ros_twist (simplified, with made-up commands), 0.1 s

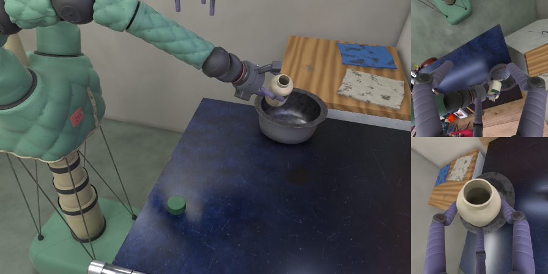R 808 99 1104, 63 55 -55, 58 -80 -14, 78. L 554 140 1304, 0 0 -100, 0 100 0, 102. Camera 848 -783 1628, -22 74 -64, 96 28 0

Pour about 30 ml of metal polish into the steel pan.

right_twist: {linear: {x: 0.042, y: 0.230, z: -0.012}, angular: {x: 0.44, y: 0.12, z: -0.21}}
right_gripper: {position: 0.072}
left_twist: {linear: {x: 0.000, y: 0.000, z: 0.000}, angular: {x: 0.00, y: 0.00, z: 0.00}}
left_gripper: {position: 0.102}
